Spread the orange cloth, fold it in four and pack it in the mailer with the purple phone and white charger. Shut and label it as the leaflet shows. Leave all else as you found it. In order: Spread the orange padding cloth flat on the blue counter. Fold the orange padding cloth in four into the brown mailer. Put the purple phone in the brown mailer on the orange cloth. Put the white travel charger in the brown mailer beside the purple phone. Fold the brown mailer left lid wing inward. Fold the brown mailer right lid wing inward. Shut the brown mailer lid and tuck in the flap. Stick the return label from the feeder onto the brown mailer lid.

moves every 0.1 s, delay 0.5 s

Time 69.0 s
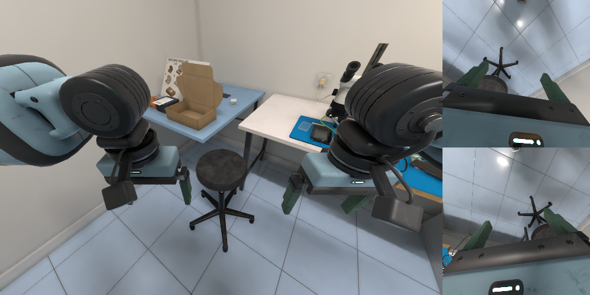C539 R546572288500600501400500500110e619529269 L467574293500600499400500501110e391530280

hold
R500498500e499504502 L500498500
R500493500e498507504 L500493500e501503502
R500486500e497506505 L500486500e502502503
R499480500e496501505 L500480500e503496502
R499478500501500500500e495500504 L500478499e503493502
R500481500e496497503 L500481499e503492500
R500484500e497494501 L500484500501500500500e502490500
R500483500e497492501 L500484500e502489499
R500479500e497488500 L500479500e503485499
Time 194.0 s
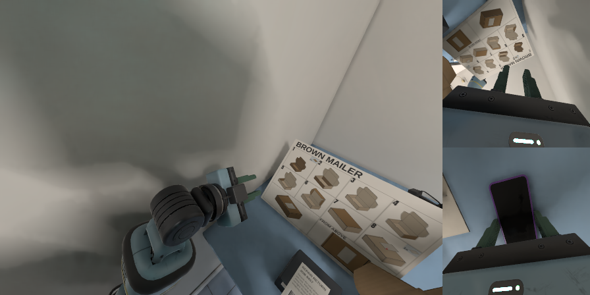C539 R670651313486597521580499560072e639565245 L521581310575537555473442576030e445623252

R498492500
R499482500
R501473500
R501469499
R500466500
R500464501
R500462501
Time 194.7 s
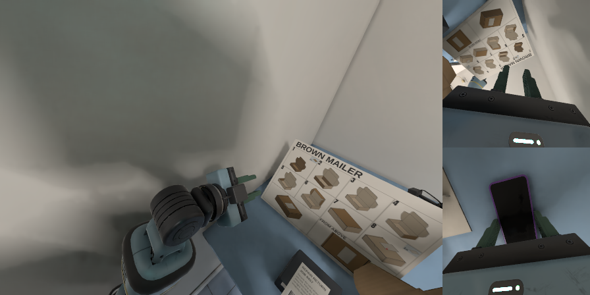C539 R669649313485597520580500561072e639564245 L521581310575537555473442577030e444623252

R501464500
R500477500
hold
hold
R500500500
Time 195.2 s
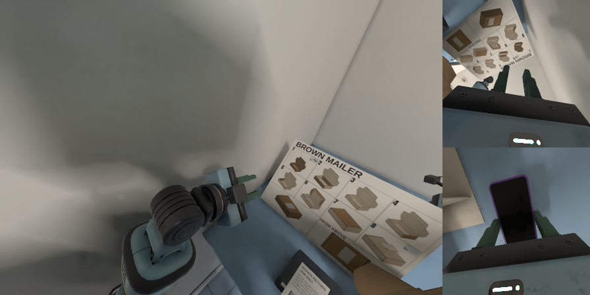C539 R669632313485597520580500560072e642557239 L521581310575537555473442576030e445623252

hold
hold
hold
R500500499
hold
hold
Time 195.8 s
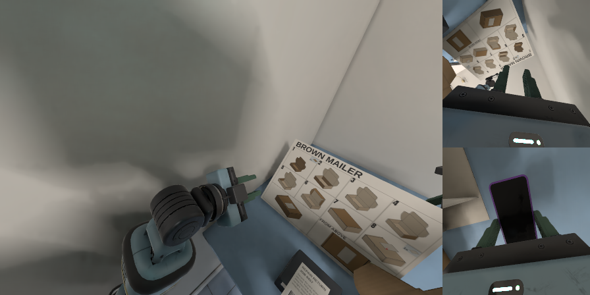C539 R669624313484597520580500560072e643554236 L521581310575537555473442576030e445623252

hold
B500500497
B500500487
B499500473
B499500459
B499500447
B499500439
B499500432
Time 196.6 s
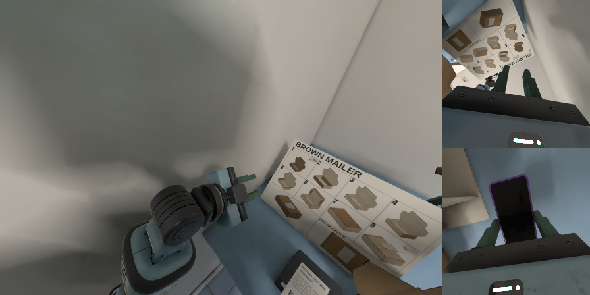C539 R669624313484597520580500560072e643554236 L521581310575537555473442576030e445623252

B499500427
B498500427
B498500429
B499500432
B499500440
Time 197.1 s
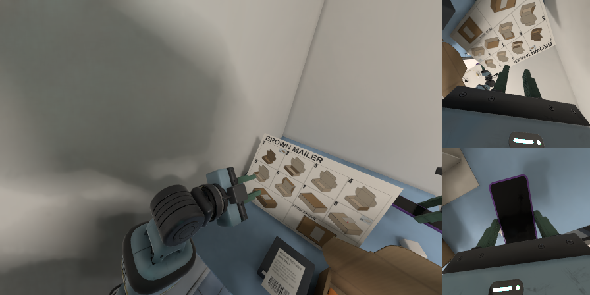C539 R669624313484597520580500560072e642554240 L521581310575537555473442577030e443623251

B499500451
B499499463
B500499475
B500500489
hold
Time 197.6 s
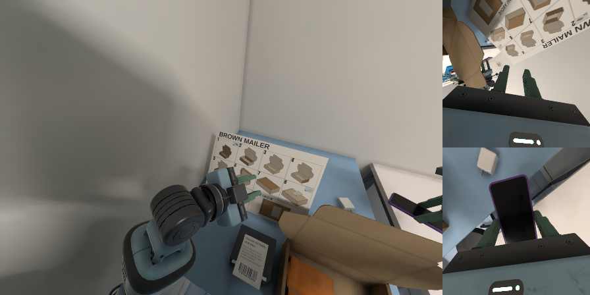C539 R669624313484597521580500560072e642554240 L521581310575537555473442576030e443623251

hold
hold
hold
R500499500 L500499500
R499493501e500500498 L500493500501500500500e486490511
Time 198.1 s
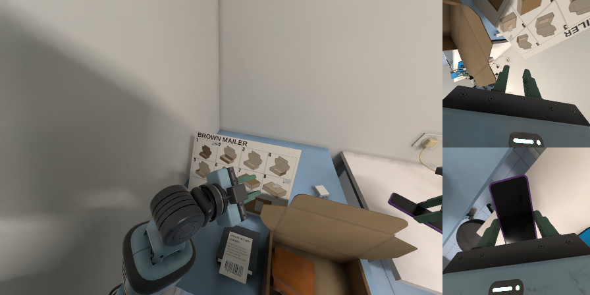C539 R669624313484597520580500560072e642554236 L521581310575537555473442576030e444623252

R499483501501500500500e499497497 L499483500e470475521
R500478500501500500500e497493496 L498478501501500500500e465463521
R500480500e496495498 L499481500e468461514
R500499500e500500500 L500500500500500500500
hold
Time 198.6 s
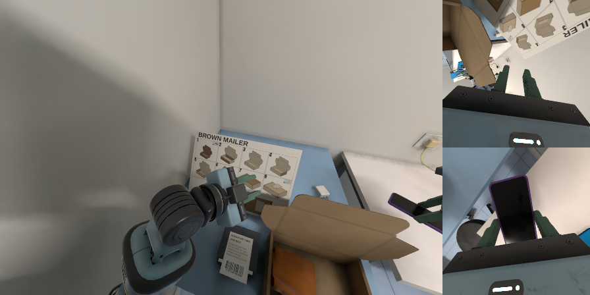C539 R669624313484597520580500560072e643554236 L521581310575537555473442577030e444624252

hold
hold
hold
hold
hold
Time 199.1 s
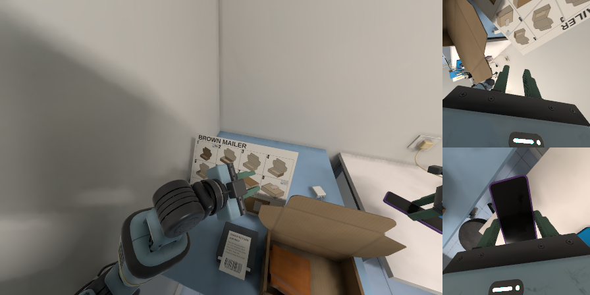C539 R669623317485596521580499561072e641560239 L521580313575536555472441576030e435620261

Re499504498
R500500500
R500501499e499508499
Re499510499
hold
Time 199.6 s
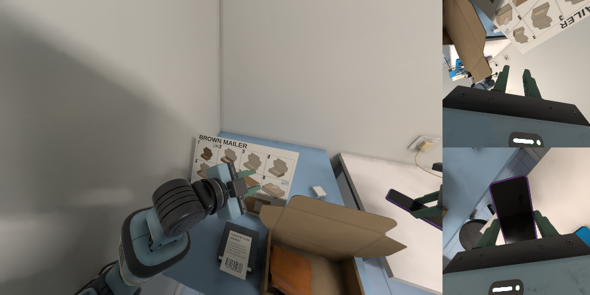C539 R669623317485596521580499561072e642558238 L522580313575536555472441576030e436620262

R500500500e499508500
Re498512499
R500501499e497514499
Re497512500
Re497511500
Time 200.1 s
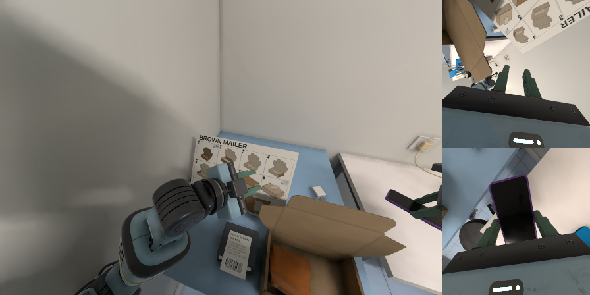C539 R669623317485597521579499561072e642562238 L522580313575536555472441576030e436620262

Re496513501
Re496513503
Re495514502
Re494516503
R500499500e493516504
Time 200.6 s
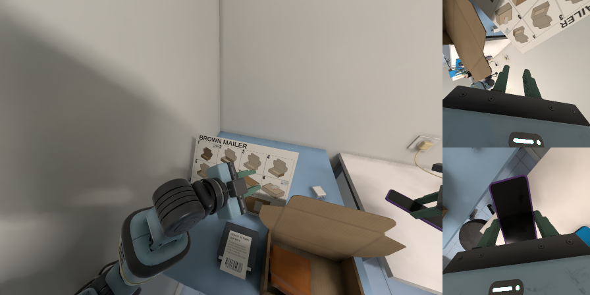C539 R669623317485597521579499561072e641567238 L522580313575536555472441576030e436620262

Re492515506
Re492513505
R500500500
hold
hold
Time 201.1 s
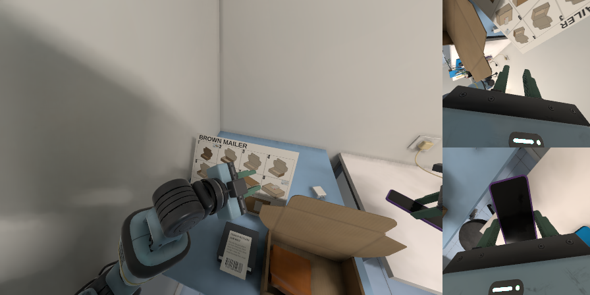C539 R669623317485597521579499561072e638575239 L522580313575536555472441576030e436620262

R492501488504489500500e501508481
R484503475508478500500
R481504469509473500500
R479502468509471499500
R477503468509470499500
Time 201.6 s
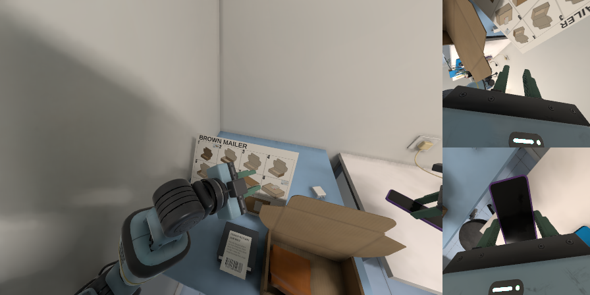C539 R669623317485597521579499561072e636580241 L522580313575536555472441576030e436620262

R475504466509470500500
R474504465509469500500
R474504466509470499500
R472504465505469498500
R472505465501469496500e496500475
